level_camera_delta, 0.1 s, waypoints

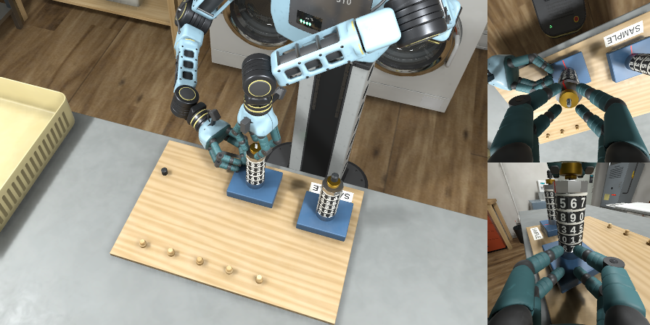R -6 1049 773, 67 24 -70, -73 0 -69, 12, tips 19 -15 131, 19 14 131, -19 15 131, -19 -14 131. L 31 930 729, 0 100 0, 76 0 -65, 20, tips 18 18 131, 19 -18 131, -19 -18 131, -19 19 131. Camera 1111, 0 81 59, 100 0 0

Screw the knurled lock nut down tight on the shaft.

R500502500501499501501t500500500i500500500m500500500r500499501 L500500499500466500501t500500500i500500500m500499500r500500500
